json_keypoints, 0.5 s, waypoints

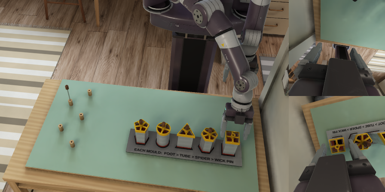R 555 162 991, 32 0 -95, 0 -100 0, 73. L 312 176 1039, 0 0 -100, 0 -100 0, 94. Base. Camera 1284 -67 2018, -64 -9 -76, -14 99 0
{"right": {"points": [517.0, 162.2, 1104.8, 555.3, 208.7, 991.2, 555.1, 116.1, 991.0]}, "left": {"points": [311.8, 176.2, 1158.9, 311.8, 118.8, 1039.1, 311.9, 232.8, 1038.8]}, "base": [0.0, 0.0, 0.000]}

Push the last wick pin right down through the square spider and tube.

{"right": {"points": [503.1, 96.1, 1171.1, 541.3, 124.5, 1057.4, 541.2, 68.0, 1057.2]}, "left": {"points": [311.5, 175.9, 1159.1, 311.6, 118.7, 1039.2, 311.6, 232.7, 1039.0]}, "base": [0.0, 0.1, 0.000]}
